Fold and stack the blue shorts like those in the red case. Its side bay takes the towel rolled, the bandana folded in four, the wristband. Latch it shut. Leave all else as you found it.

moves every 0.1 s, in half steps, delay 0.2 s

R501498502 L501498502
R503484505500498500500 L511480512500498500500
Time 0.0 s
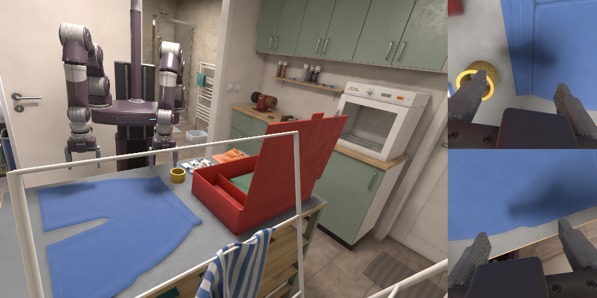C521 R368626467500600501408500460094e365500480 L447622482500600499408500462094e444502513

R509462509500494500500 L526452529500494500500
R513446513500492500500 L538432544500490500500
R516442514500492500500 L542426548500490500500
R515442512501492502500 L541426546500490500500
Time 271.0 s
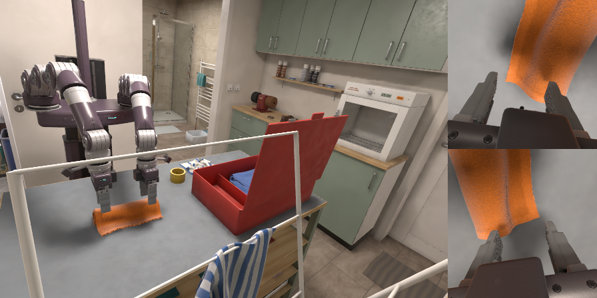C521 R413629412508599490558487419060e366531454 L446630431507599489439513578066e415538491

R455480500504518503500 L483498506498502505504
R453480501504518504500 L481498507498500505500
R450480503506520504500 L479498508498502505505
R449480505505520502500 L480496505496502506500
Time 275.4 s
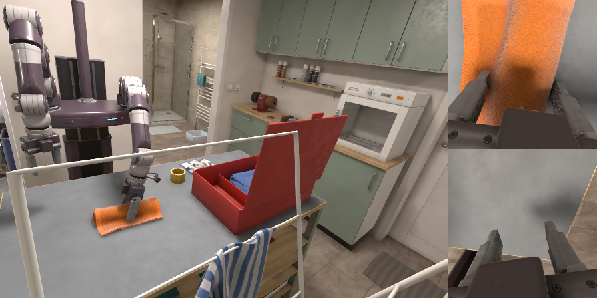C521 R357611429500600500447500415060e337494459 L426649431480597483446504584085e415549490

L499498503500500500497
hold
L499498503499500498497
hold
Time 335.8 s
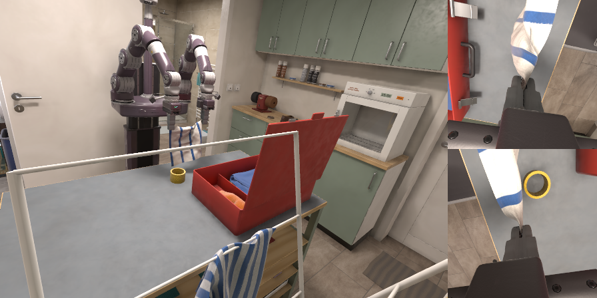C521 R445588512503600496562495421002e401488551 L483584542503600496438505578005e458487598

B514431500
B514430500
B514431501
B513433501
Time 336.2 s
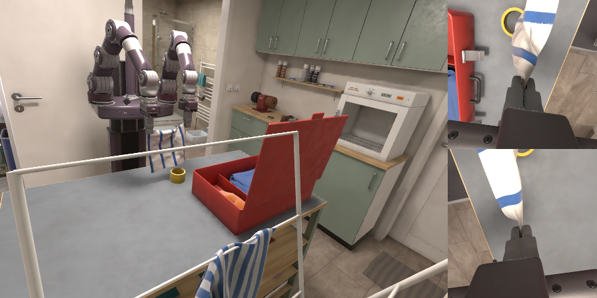C521 R425588490503600496562495421002e382488529 L463584519503600496438505578005e439487576

B512436500
B512440500
B511445500
B510452500
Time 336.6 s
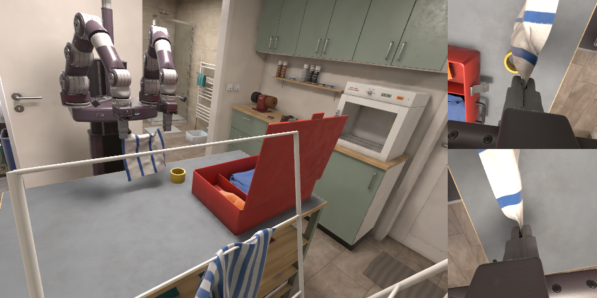C521 R406588468503600496562495421002e363488507 L444584498503600496438505578005e419487554

B508459500
B507466500
B505474500
B503484500
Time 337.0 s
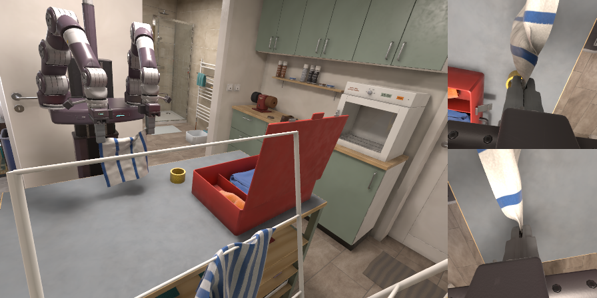C521 R393588452503600496562495421002e349488491 L431584482503600496438505578005e405487537

B501493500
hold
hold
hold
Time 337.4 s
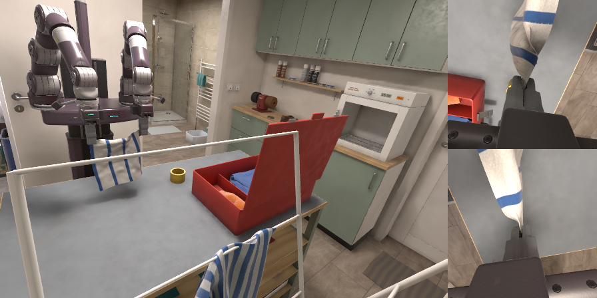C521 R389588447503600496562495421002e344488485 L427584477503600496438505578005e400487531

hold
hold
hold
hold
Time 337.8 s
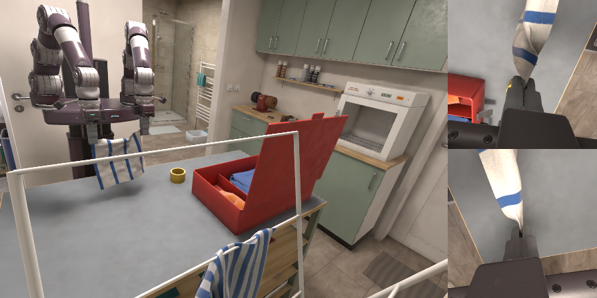C521 R389588448503600496562495421002e344488485 L427584478503600496438505578005e400487531

hold
hold
hold
R490506507 L493506508
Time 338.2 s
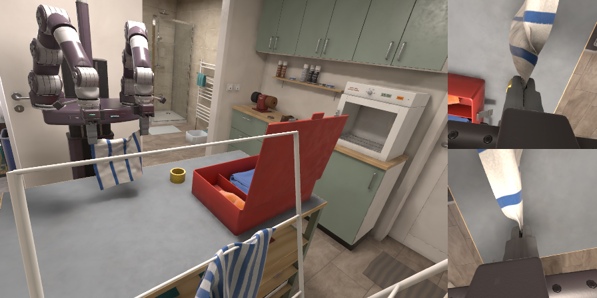C521 R389588448503600496562495421002e344488485 L427584478503600496438505578005e400487531

R483512515 L490516516500502500500
R481516521501500502500 L488520520
R484516522 L487522518502500499500
R485520519 L488524515
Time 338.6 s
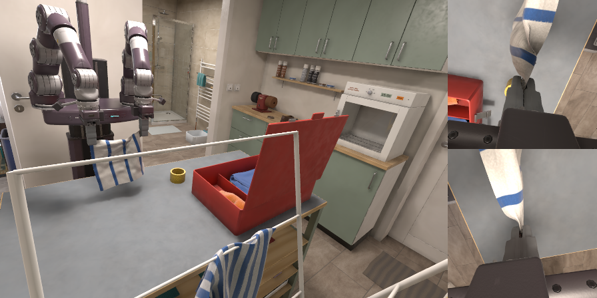C521 R387590450503600496562495421002e343488485 L426586480503600496439505579005e400487532

R486522516503500501500 L490526512501500502500
R490524512 L492528511
R493526508 L494530510
R497528504 L495532507
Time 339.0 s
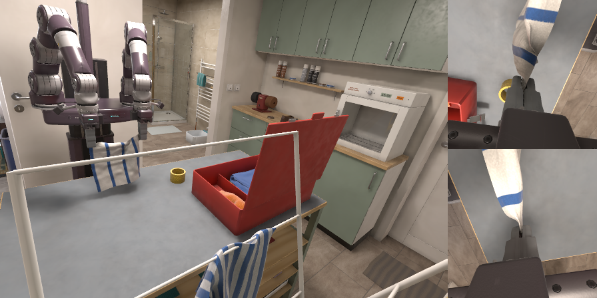C521 R385595453502600497562497421002e344488485 L424592482502600497438504579005e400488531

R500530500 L496532502
R507532492 L503534496
R511534486 L508536489
R513534482 L512538485
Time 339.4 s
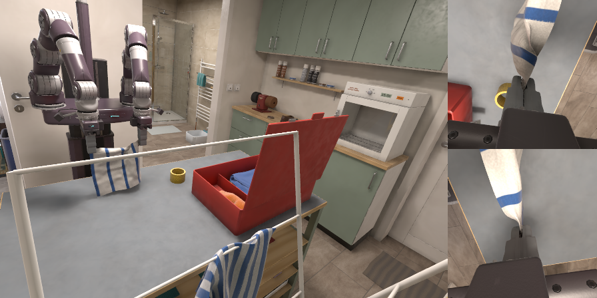C521 R385601453502600498562497421002e346491484 L423599483502600497438503579005e401491528

R513532482 L515536481
R515530481 L515534481
R518528478 L517532480
R520528477 L518530478
